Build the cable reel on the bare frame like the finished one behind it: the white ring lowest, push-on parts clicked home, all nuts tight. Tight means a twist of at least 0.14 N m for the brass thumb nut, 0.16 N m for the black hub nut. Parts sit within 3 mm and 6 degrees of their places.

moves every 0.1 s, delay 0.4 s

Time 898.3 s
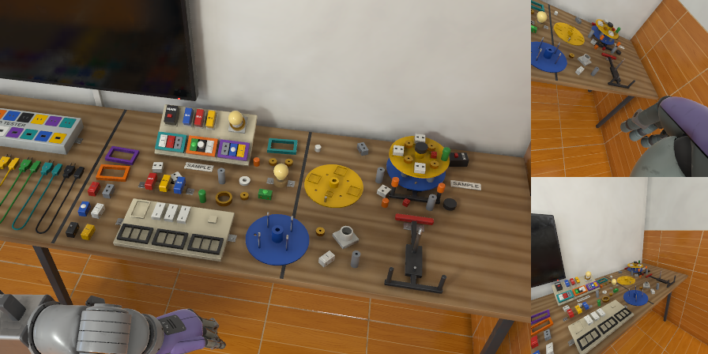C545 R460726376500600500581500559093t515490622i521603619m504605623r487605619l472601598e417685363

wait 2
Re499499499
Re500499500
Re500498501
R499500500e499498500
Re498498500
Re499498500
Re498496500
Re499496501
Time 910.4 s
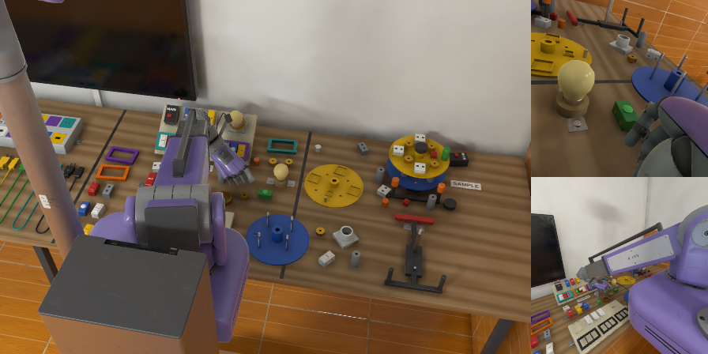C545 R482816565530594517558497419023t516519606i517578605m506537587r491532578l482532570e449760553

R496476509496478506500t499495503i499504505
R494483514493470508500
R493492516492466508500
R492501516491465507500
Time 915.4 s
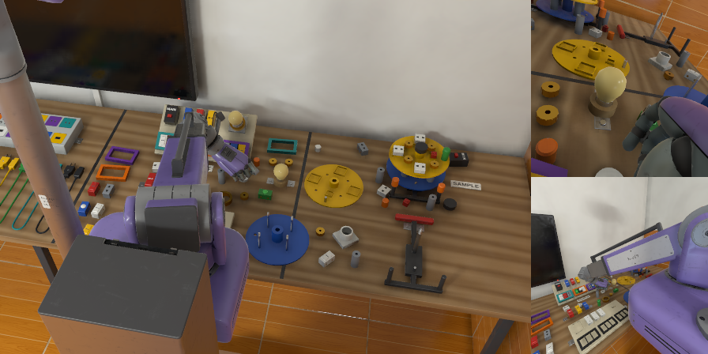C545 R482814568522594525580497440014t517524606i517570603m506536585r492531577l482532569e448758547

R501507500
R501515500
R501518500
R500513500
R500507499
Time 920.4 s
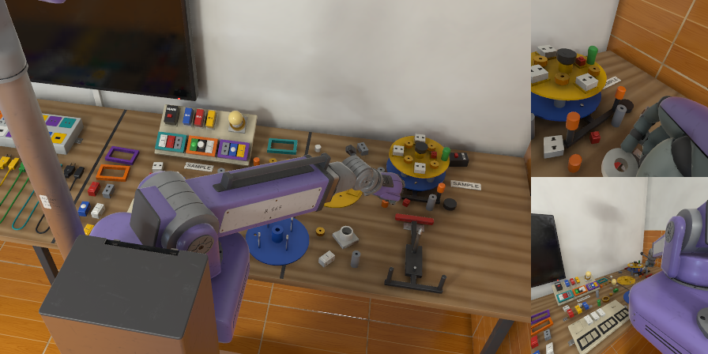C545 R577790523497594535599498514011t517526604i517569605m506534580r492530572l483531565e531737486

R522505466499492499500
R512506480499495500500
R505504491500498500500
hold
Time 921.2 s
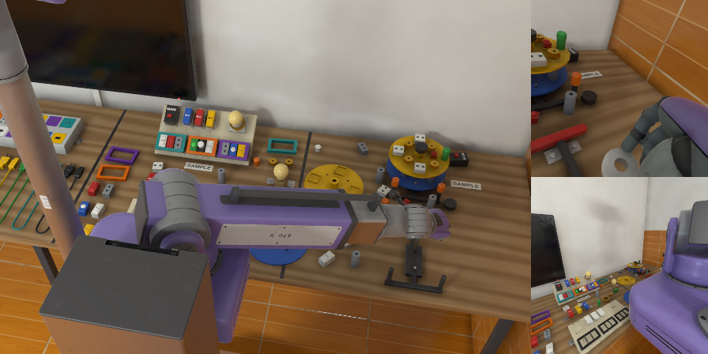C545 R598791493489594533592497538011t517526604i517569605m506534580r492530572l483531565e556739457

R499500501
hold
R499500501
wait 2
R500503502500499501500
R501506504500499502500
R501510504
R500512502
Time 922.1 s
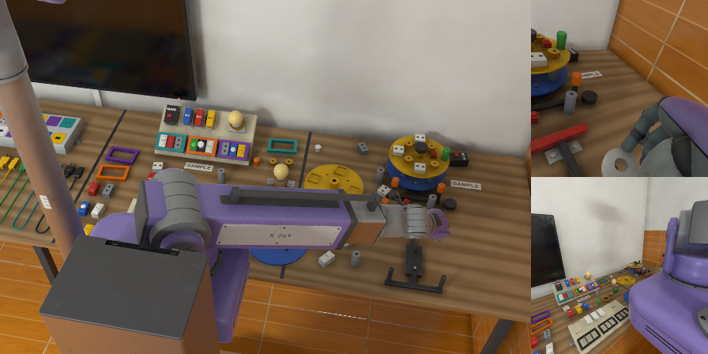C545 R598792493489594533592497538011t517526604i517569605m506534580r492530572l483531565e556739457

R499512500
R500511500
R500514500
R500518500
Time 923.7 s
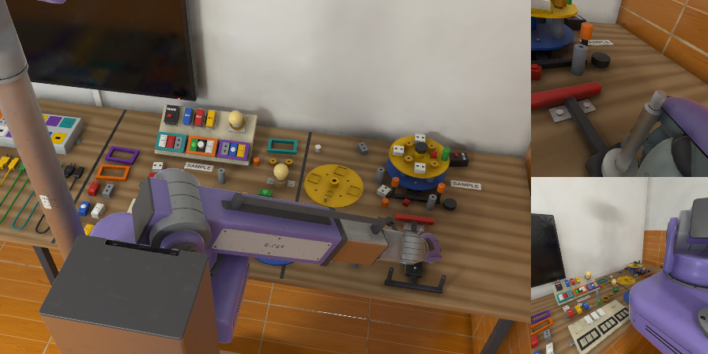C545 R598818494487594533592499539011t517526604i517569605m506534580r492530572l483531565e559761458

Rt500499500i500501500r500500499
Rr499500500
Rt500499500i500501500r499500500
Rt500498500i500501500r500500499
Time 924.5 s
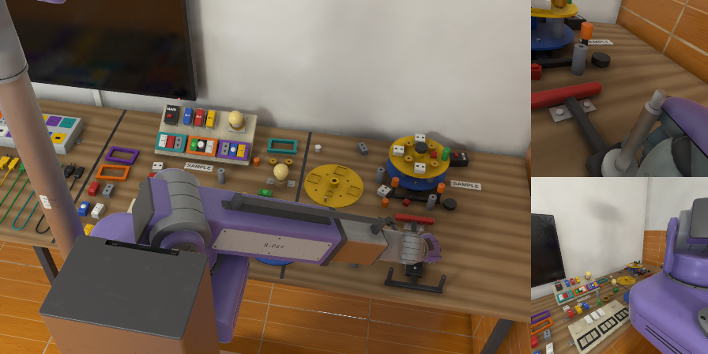C545 R598818494487594533592499539012t517525604i517570606m506534580r491530573l482531565e559761458

R500492500m500501504r499501503
R500483500m500501503l500501502
R499472500r500500501l500501502
R499464500r500500501l500501502
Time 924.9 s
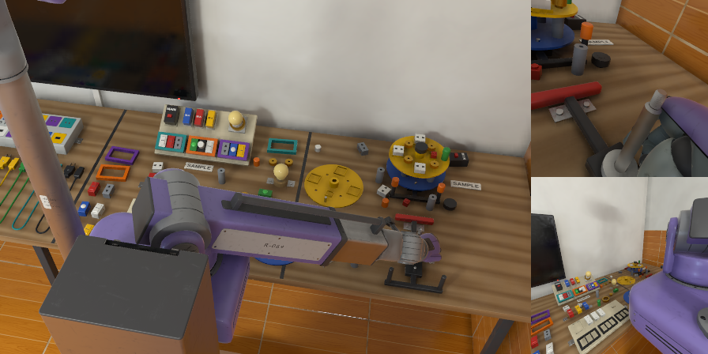C545 R598818494487594533592499539021t516520606i516576606m506535583r492530575l482531567e559761458

R499459500
R500458500
R500464500
R500471501
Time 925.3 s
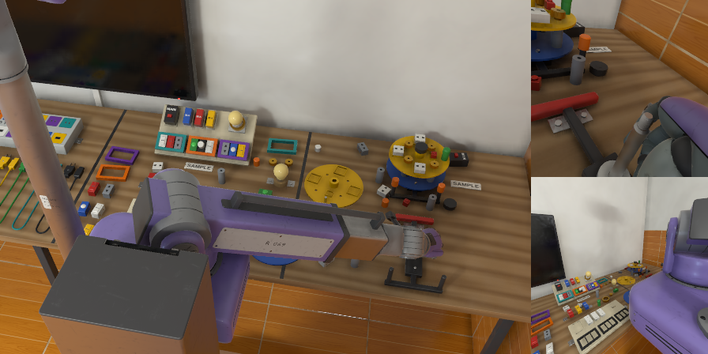C545 R599811494487594533592499539022t516519606i516576606m506536586r491531578l482532569e559756458

R500482501
hold
hold
hold
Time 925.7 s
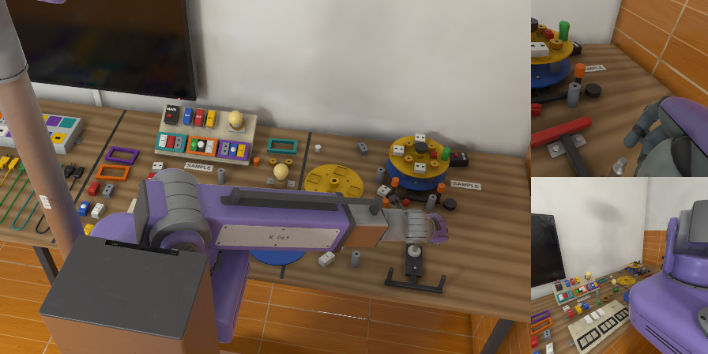C545 R598796494487594533592499539022t516519606i516576606m506536586r491531578l482532570e558743458

Rt501500500i500500501m500500501
Rt501497505i500505507m499504509
Rt503488512i502515513m498520526
Rt501478514i504523512m499543534
Rt499477510i504521506m501561526
Rt497483505i506511501m501550512
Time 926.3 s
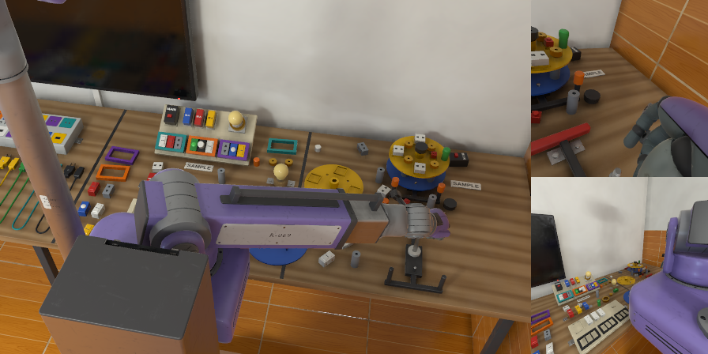C545 R599793494487594533592499539022t516519606i516576606m506536586r491531578l482532570e557740458

Rt498491501i504504499m501529501
Rt499496500i503501500
Rt499498500
R497498501499501500500t499503500i500498501m501498500
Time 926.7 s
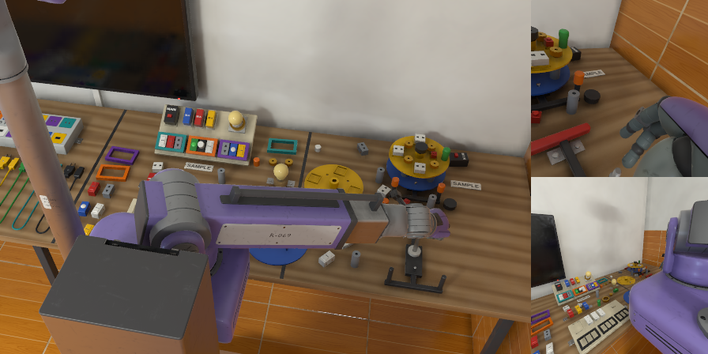C545 R599793494487594533592499539073t518499621i519599620m505576622r491531578l482532570e557740458

R490493505499505499500t500507500i500495502m501494500
R480491511498512499500t500510500i500492502m500491500
R470493519496521499500t500511500i500491503m500489500
R464497526495528500500t500511500i500490502m500489500
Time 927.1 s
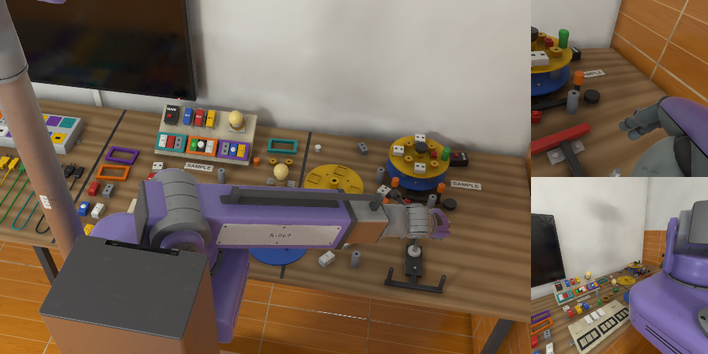C545 R599793494487594533592499539093t515490622i524603619m506605623r491531578l482532570e557740458

R466499532495530500500t500511500m500489500
R471499536496530500500t500510500i500492501m500489500
R468499536495532500500t500507500i500491500m500489500
R455499535494537501500t500506500i500494500m500495500
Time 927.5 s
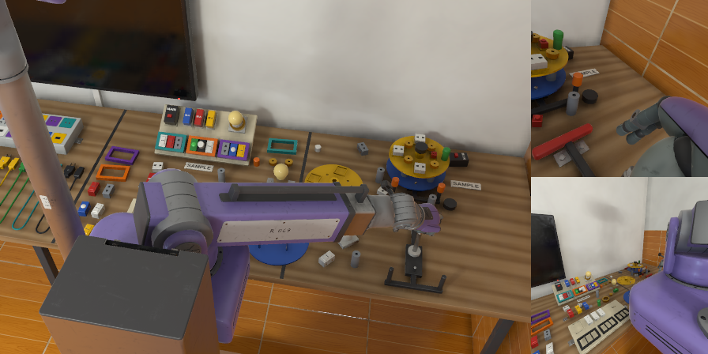C545 R594791497491594532596499529084t515498622i524597621m506598623r491531578l482532570e548737464

R441498527494540501500t500505500i500496500m500495500
R430498517494542502500t500504500i500495500
R425498505494542503500t500497499i500496500m500497499r500500498l501500500
R423499496494542505500t500496500i500499500m500499500r500500499
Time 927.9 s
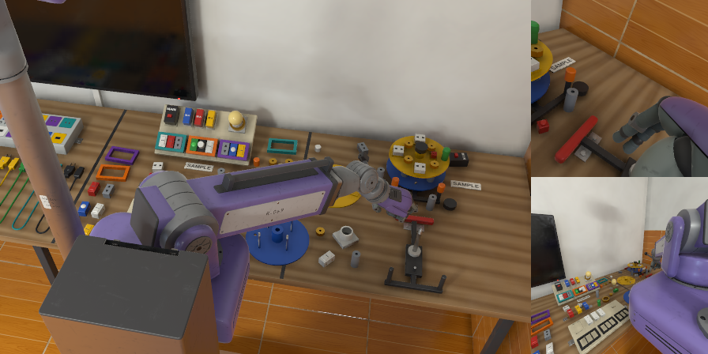C545 R581791511503597526599501486056t515512622i524585623m506582623r491531578l482532570e531735485

R425500489495541507500t500499500i500499500l500500501
R428500485496541508500t500503500i500499500
R433500484497541509500t500501500i500499500
R437500485498542509500t500503499i500497500m500498499r500499498l501500499
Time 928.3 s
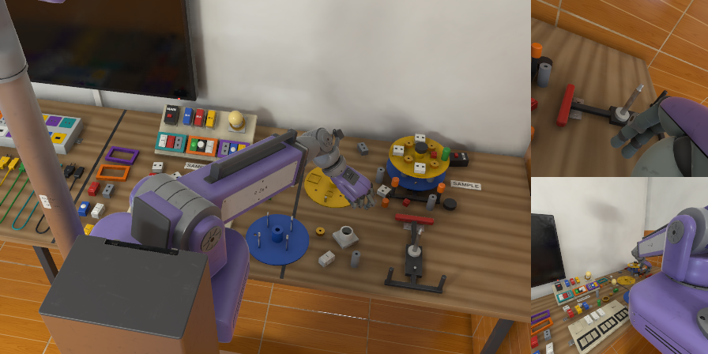C545 R557790518513598515578499438046t515517622i524578623m506577623r491531578l482532570e511734507

R443501487499541509500t500501500i500499500m500501500r500500501l501501500
R448503489499540509500t500502500i500499500m500499500r500500499
R459509491500533508500i500501500m500501500r500500501
R473518492500522506500
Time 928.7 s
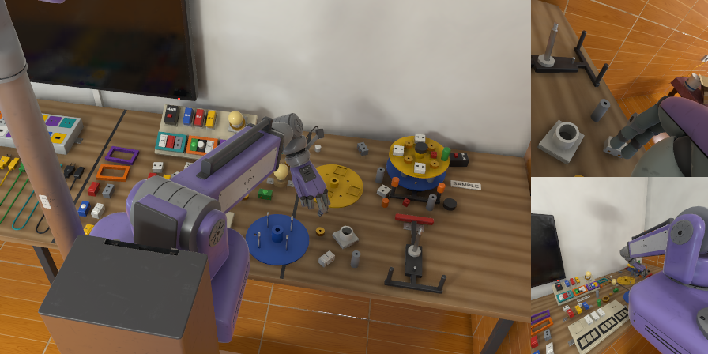C545 R529790514511599504536500407046t515516622i524578623m506577623r491531578l481532570e499734516

R486519493501511504500m500501500
Rr500500499
Rr500500499
R501500500500500502500
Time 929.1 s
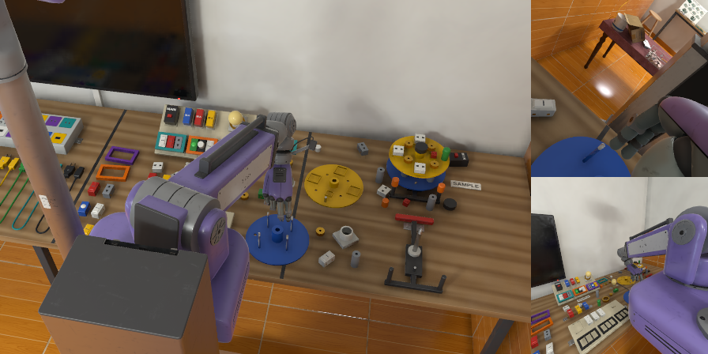C545 R509791510504600500487500401044t516518622i524576623m506576623r491531578l482532570e496734517

hold
R500500500
R500501500
R500508500
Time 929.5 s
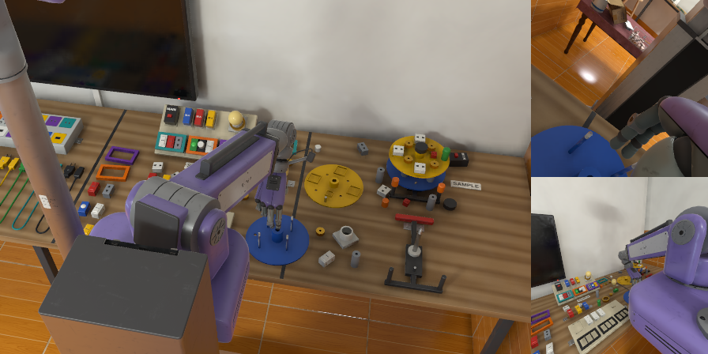C545 R505796509501600500477501403044t516518622i524577623m506577623r491531578l482533570e496738515

R501516499
R501521499
R501522500
R500522500
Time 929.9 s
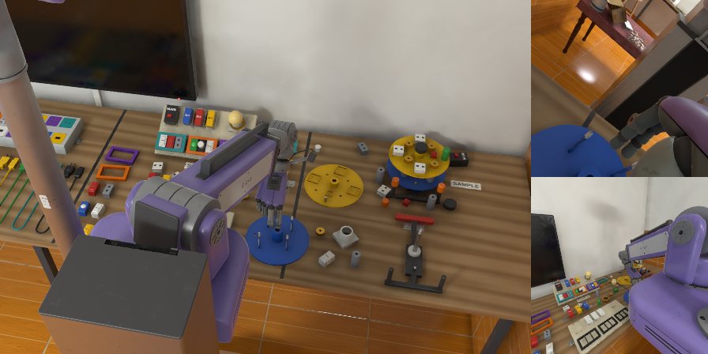C545 R505797509500600500477500403044t516518622i524577623m506577623r491531578l482533570e497738516

R500521500
R500513499
hold
hold
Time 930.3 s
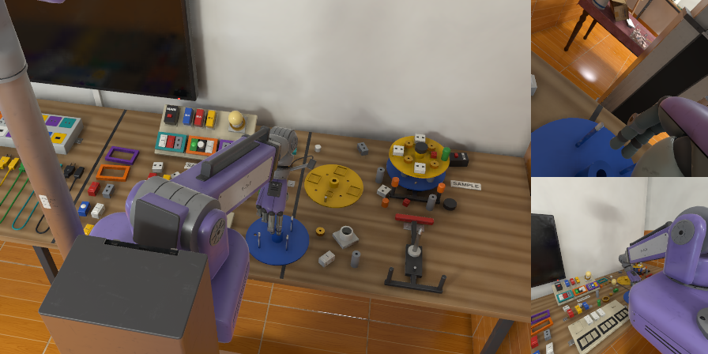C545 R505803509500600500477500403044t516518622i524577623m506577623r491531578l482533570e498744516

R500500500
R500500500
hold
hold
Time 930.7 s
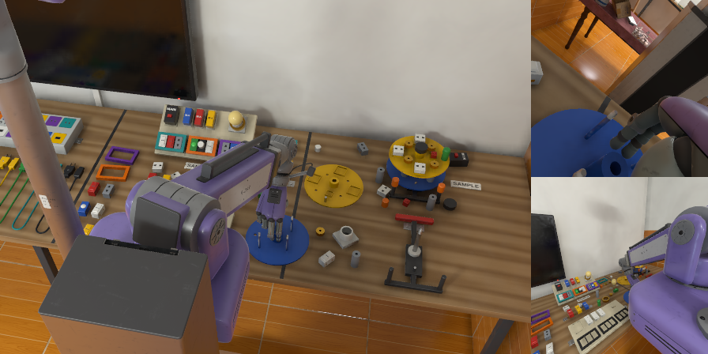C545 R505809509500600500477500403044t516518622i524577623m506577623r491531578l482533570e498749516

R501499499
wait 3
R500500500t499502500i500498500m500499500
R500501500t499505500i500495500m500495500
hold
Rt500504500i500495500m500495500
Rt500504500i500495500m500495500
Rt500504500i500495500m500495500
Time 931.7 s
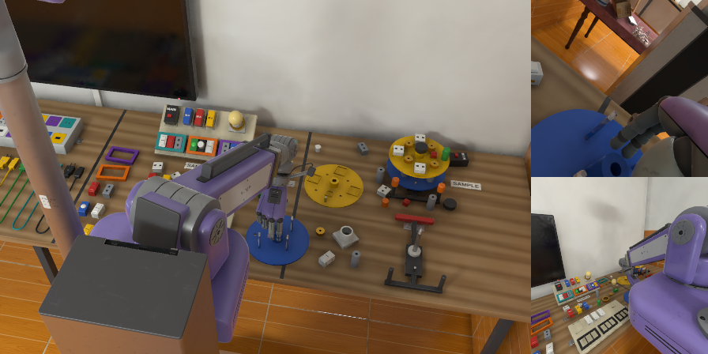C545 R506809509500600500477500403044t516518622i524577623m506577623r491531578l482533570e498749516

Rt500504500i500495500m500495500
Rt500504500i500495500m500495500
Rt500501500i500499500m500499500
Rt501510497i499496499m500497498r500500498l501500499
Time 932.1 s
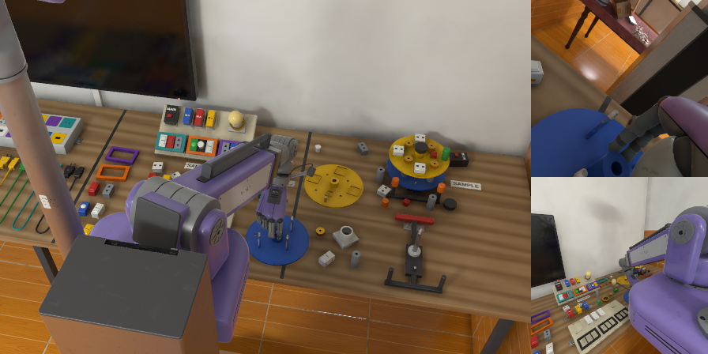C545 R505810509500600500477500403034t515523622i524571623m506572623r491531578l482533570e498749516

Rt502519494i499492498m500492497r500499496l501499496
Rt503525491i498488497m499489496
Rt503523491m499489496r500499496l501499496
R500493499t503524491i498486497m499488496r500499496l501499496
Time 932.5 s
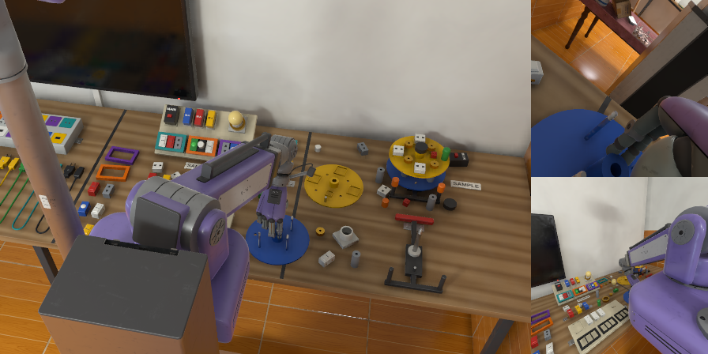C545 R505810509500600500477500403026t515525622i524567623m506567623r491531578l482533570e498749516

R500483499r500499496
R501468500t502523492r500499496l501500496
R503454503t502523491r500499496l501500496
R509443506500497500500
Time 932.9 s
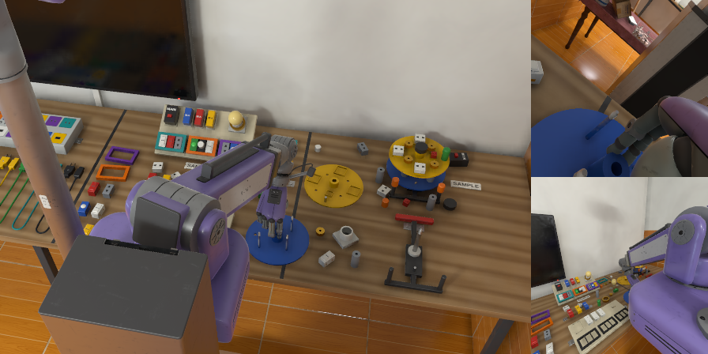C545 R505810509500600500477500403023t515528622i523566623m506566622r492530574l483531565e498749516

R518439508500492500500r500499496l501500497
R530444507500484500500
R543457503500476500500r500500496l500500498
R555472501500469499500
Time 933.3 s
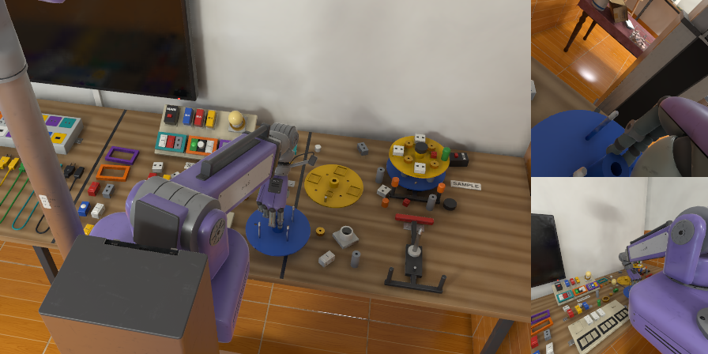C545 R506799509499600500477500403023t515528622i523566623m506566623r492529570l483531561e498740516

R564486501500466499500
R568494500500465499500m500488495r500500497
R570499498500465499500
R569500495500465498500
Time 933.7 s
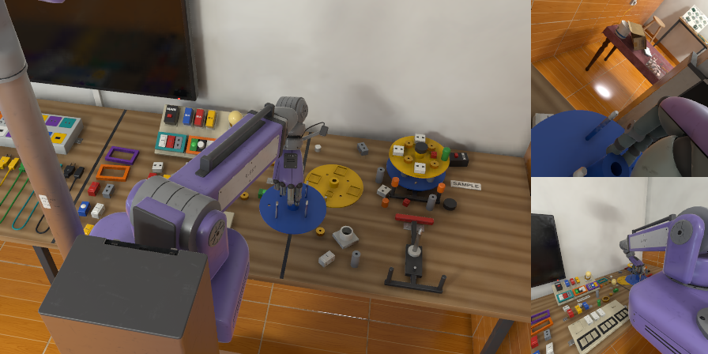C545 R518777511499600501500501400023t515528622i523566623m506566623r492528566l483531557e502724518

R569500492500466498500
R569499488500466498500
R569499484500467499500
R568499481500467498500
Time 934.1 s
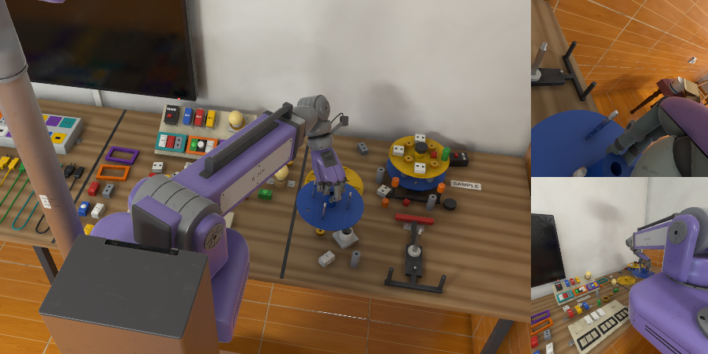C545 R544775511498600501544501410023t515528622i524566623m506566623r492528565l483531556e513721515

R567499479500468498500
R564499477500469498500
R559500475500472499500
R547504478500478498500
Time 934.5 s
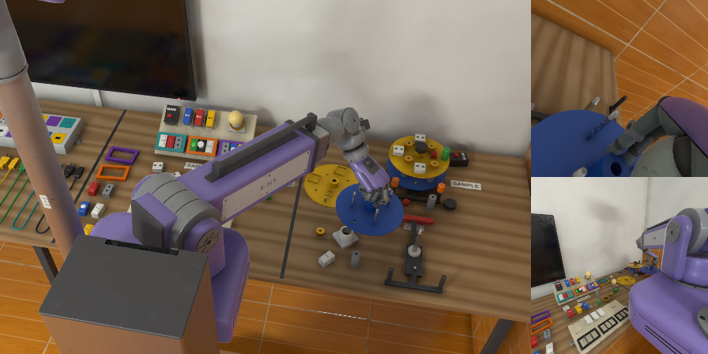C545 R569775505498600500577502437023t515528622i524566623m506566623r492528564l483531556e526721505

R531512484500485498500
R516514492500492498500
R506509496
R502502499
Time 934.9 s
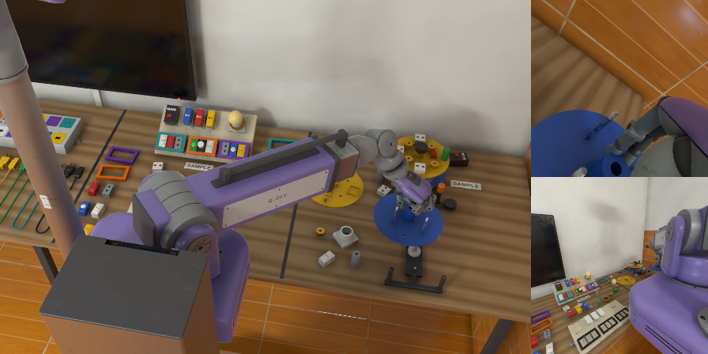C545 R592776496498600499596502471023t515528622i524566623m506566623r492528564l483531556e543721490

hold
hold
hold
Rt501523491
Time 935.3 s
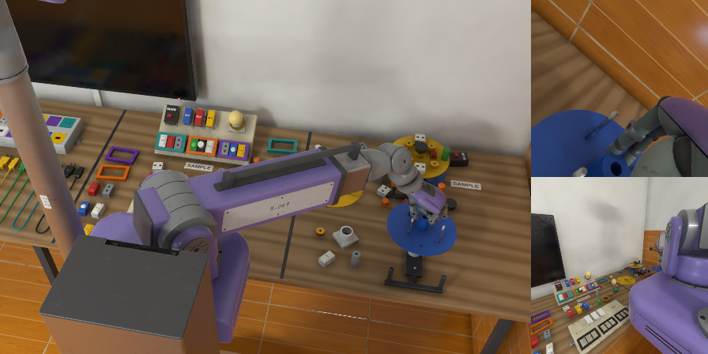C545 R599780493500600499598500481023t515528622i524566623m506566623r492528564l483531556e549725484

R499499500
hold
hold
hold
R499502500501500499500
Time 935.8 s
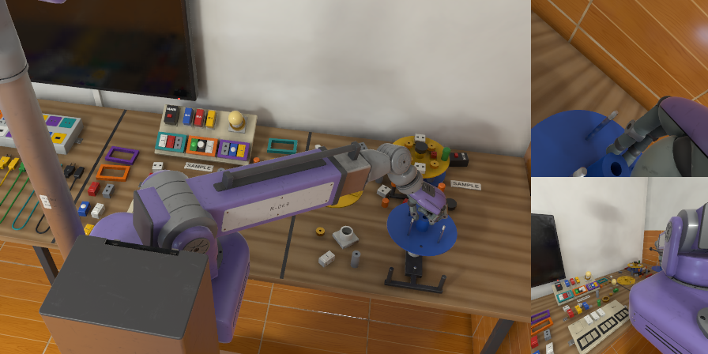C545 R599780493500600499598500481023t515528622i524566623m506566623r492528564l483531556e549725484

R499506500501500498500
R499509500
R499510500
R500509500
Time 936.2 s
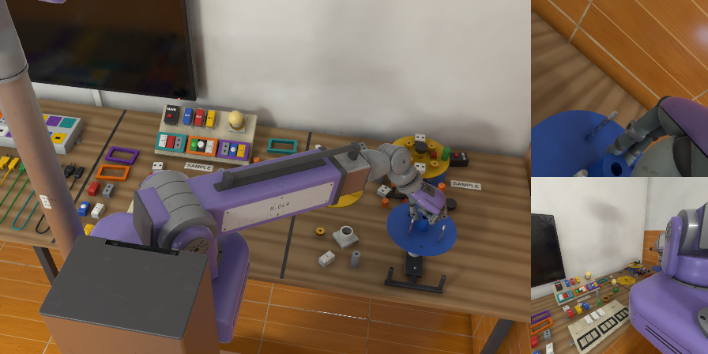C545 R599780493500600499598500481023t514528622i524566623m506566623r492528564l483531556e549725484

R500510500
R500514499
R499520499
R499524500
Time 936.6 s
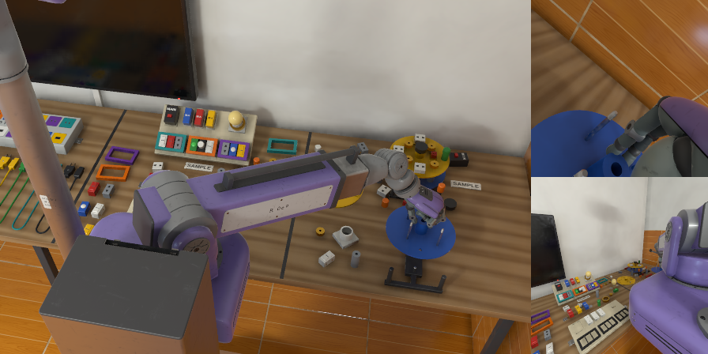C545 R598784493502600500598498481023t514528622i524566623m506566623r492528564l483531556e548728484

R499526500
R500526500
R500524499
R499515499
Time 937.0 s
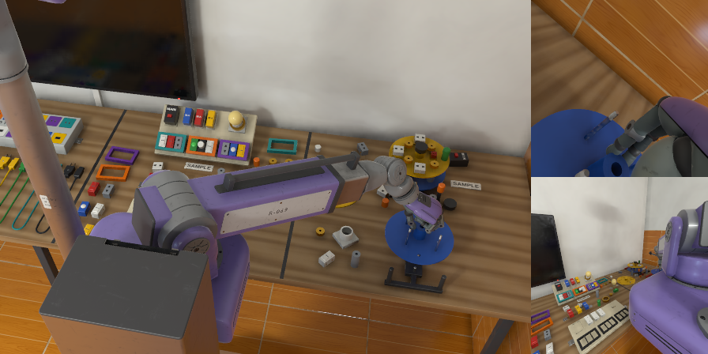C545 R599789493502600500598498481023t514528622i524566623m506566623r492528564l483531556e548733484

Rt503523492i498486496
hold
hold
R500501500
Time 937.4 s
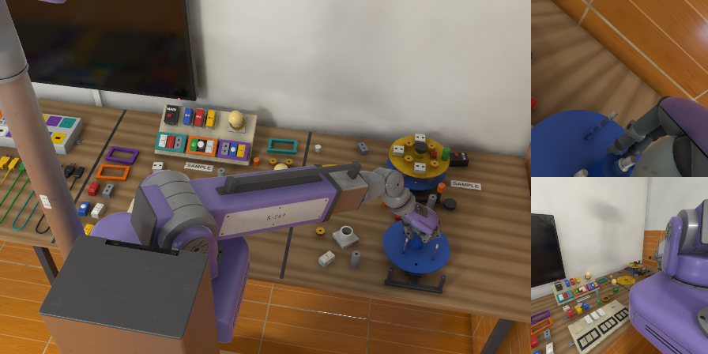C545 R599800493502600500598498481023t514528622i524566623m506566623r492528564l483531556e549742484

R500503499500499500500
R499505499
R499505499
R499505500
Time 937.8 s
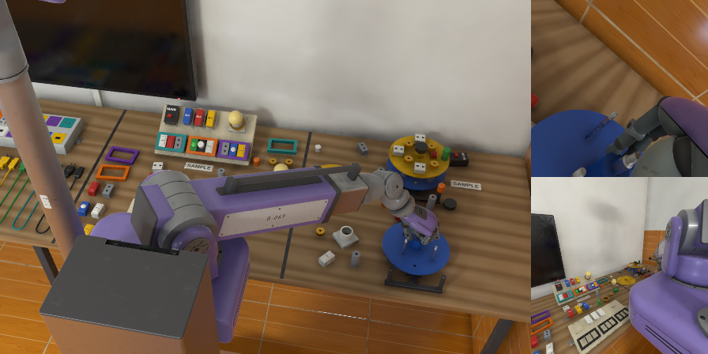C545 R598801493502600500598498481023t515528622i524566623m506566623r492528564l483531556e549743484

R499505500
hold
hold
hold
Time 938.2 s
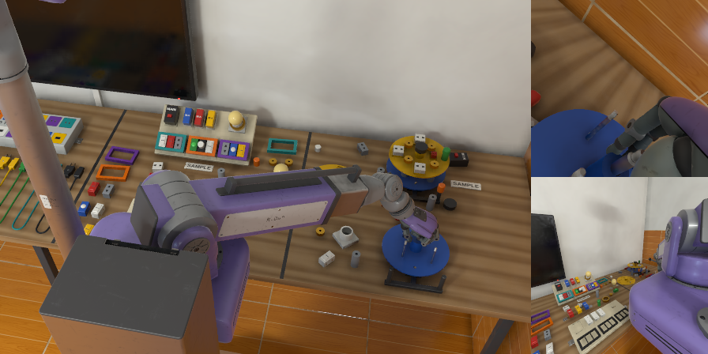C545 R599803493502600500598498481023t515527622i524566623m506566622r492528564l483531556e549745484

Rt501512497i499493499m500494498r500500499
Rt500499500i500499500m500499500r500500501
R500499499i500501500m500501500r499500500
Rr500500499
Rt500499500i500501500m500501500r500500499
hold
Rt500495500i500505500m500505500r500500501
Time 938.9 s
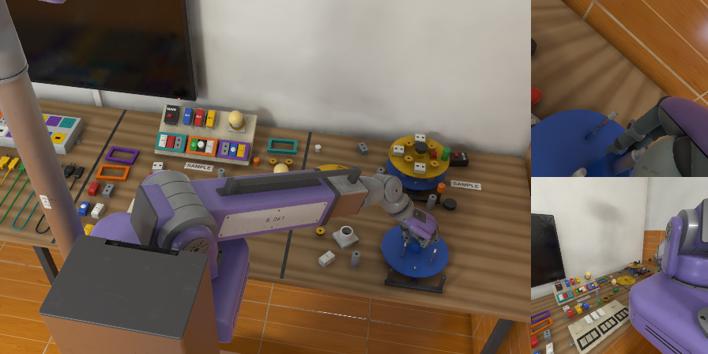C545 R598804493502600500598498481026t515526622i524567623m506567623r492528565l483531556e549746484

Rt500494500i500507500m500507500r500501505l500500502
Rt500495500r500501506l499500508
Rt500498500l500500509
Rr499502508l500501509
R499493500r499501503l500500505
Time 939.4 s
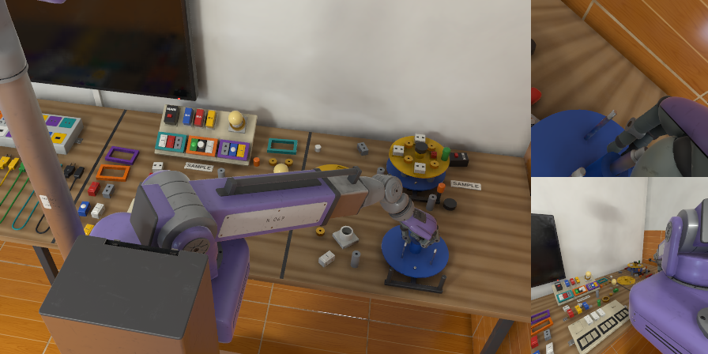C545 R599804493502600500598498481030t515524622i524569623m506569623r492528565l483531557e549746484

R499482500r499501503l500500504
R499467500500501500500r500501502l500501502
R497455500500502500500l500501502
R485455498500510500500l500501502
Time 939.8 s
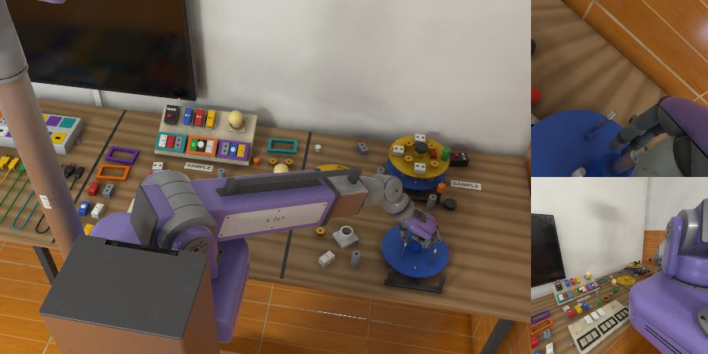C545 R599804493502600500598498481040t515520622i524575623m506575623r492530575l483531566e549746484

R467464495500523501500r500500501l500501502
R451478492500534501500
R443490490500539501500
R442498489500541501500
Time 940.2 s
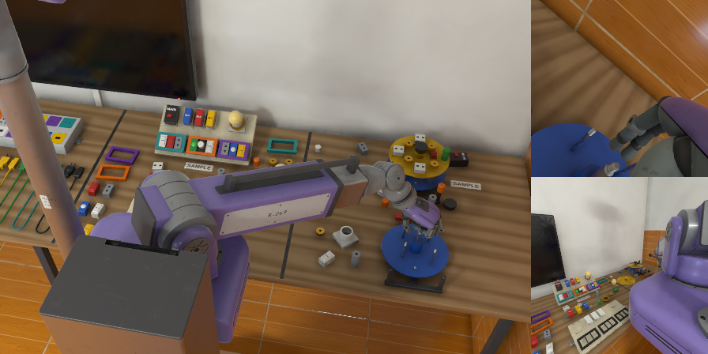C545 R598791493502600500598498479040t515520622i524575623m506575623r492531577l482531569e548737484

R442500489500542501500
R446506489500539501500
R453516490499534501500
R466527492499524502500
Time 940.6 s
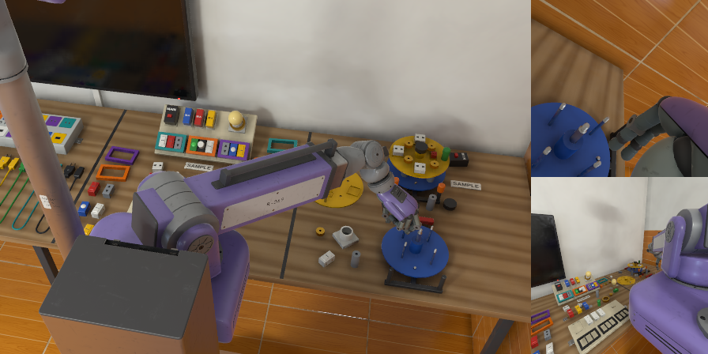C545 R580783491501600500581499441040t515520622i524575623m506575623r492531578l482532570e536728489

R481534495500514502500
R492535497
R498533499
R499523499
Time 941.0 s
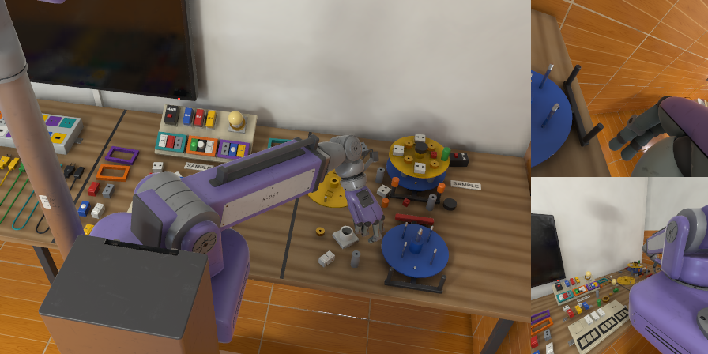C545 R562786488501600501548500412040t515520622i524575623m506575623r492531579l482532570e526729494

hold
hold
hold
hold
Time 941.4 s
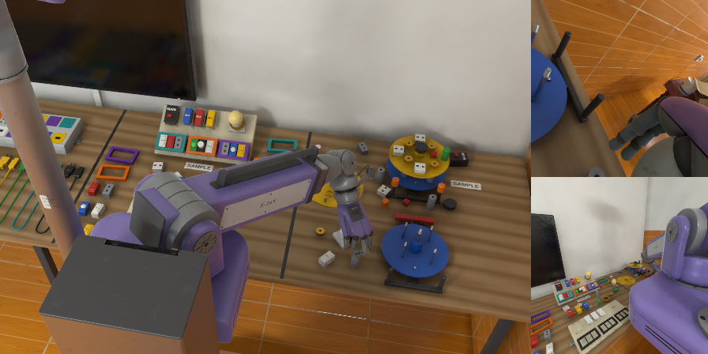C545 R557800486500600501537501407040t515520622i524575623m506575623r492531579l482532570e525739495

R500501500t500501500i500497500m500499500
R500510500t500504500i500493500m500496500
R501519500499500499500t500506500i500492500m500495500
R501520500i500492500m500495500
R500514500t500505500i500492499m500495500
R499507500t500504500i500493499m500495500
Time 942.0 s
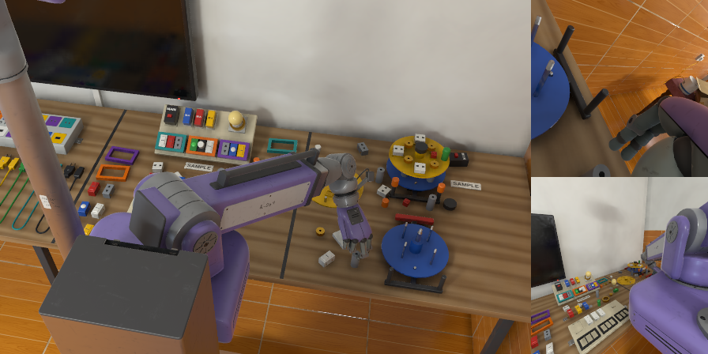C545 R557801486500600501537501407040t515520622i524575623m506575623r492531579l482532570e526742495

Rt500505500i500494499m500495500
R500500500t500505500i500497500m500495500
Rt500505500i500498500m500495500
Rt500505500i500497499m500495500
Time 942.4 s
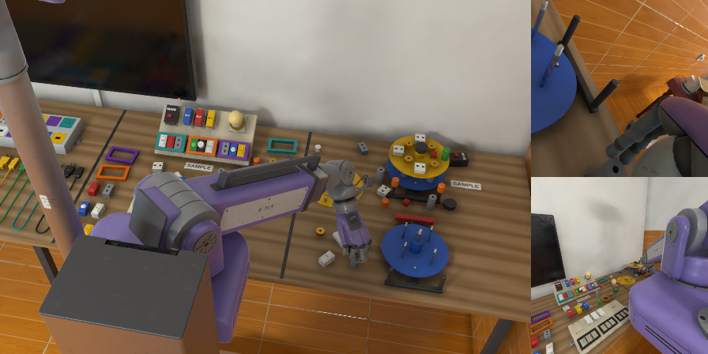C545 R557807486500600500537499407028t515525622i524566623m506569623r492531579l482532570e526748496

Rt500500499i500495499m500500499
Rt500503499i499500500m500498499
Rt501509497i499499500m500496498r500500498l501500499
Rt501514496i499497499m500493498r500499496l501499496
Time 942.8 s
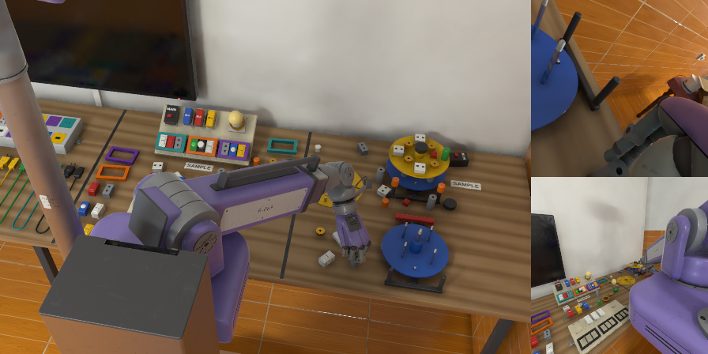C545 R557809486500600500537499407017t515530622i524560622m506563623r492531579l482532570e526748496

Ri499495499l502499496
Rt501511497r500499496l502499496
R500494500m500492497r500499496l502500496
R500484500t500511496i499494498r500499496l501499496
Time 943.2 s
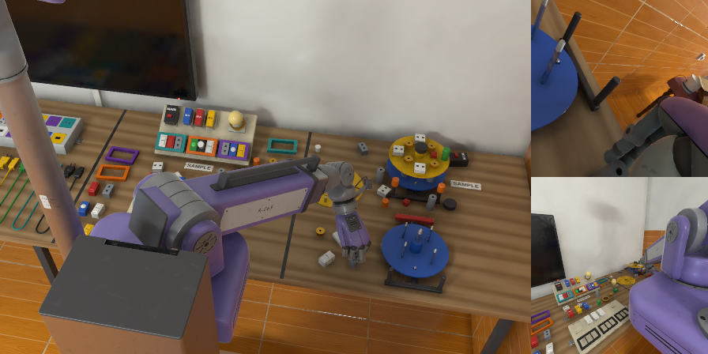C545 R557809486500600500537500407015t515530622i524559622m506563623r492531578l482532570e526748496

R500471500i499495499r500499496l501499496
R501459499r500499496l500499496
R508451501500495500500
R521449504500487500500t501513496r500499496
